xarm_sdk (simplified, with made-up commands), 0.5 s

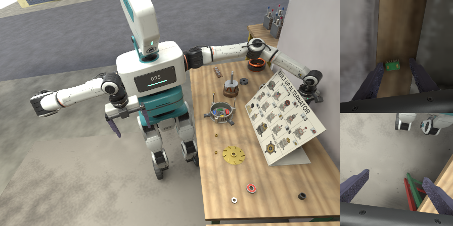R 332 -167 277, 0 0 -100, 0 100 0, 128. L 371 700 24, -1 0 -100, -2 -100 0, 62. Base. Camera 907 -51 887, -70 7 -71, 26 95 -16
right.set_servo_cartesian([332.5, -167.3, 277.0, 179.9, 0.0, -180.0])
right.set_gripper_position(850)
left.set_servo_cartesian([371.1, 700.0, 23.7, -179.7, 0.4, -1.1])
left.set_gripper_position(411)
base.move(0.0, 0.0, 0.0)

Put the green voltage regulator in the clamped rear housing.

right.set_servo_cartesian([332.3, -167.5, 277.0, 179.9, 0.0, -180.0])
left.set_servo_cartesian([370.7, 700.0, 20.0, -180.0, 0.1, -1.1])
left.set_gripper_position(145)
base.move(0.1, 0.0, 0.0)
